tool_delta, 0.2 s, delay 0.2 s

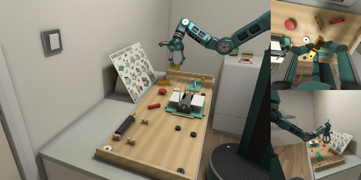R 240 358 1159, 0 100 1, 72 0 70, 26, tips 0 -14 154, 22 12 152, -21 12 151. Base. Camera 528, 0 42 91, 100 1 0

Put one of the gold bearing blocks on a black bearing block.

R432432495500500488485t500524487i496498500m502499499 B500500500
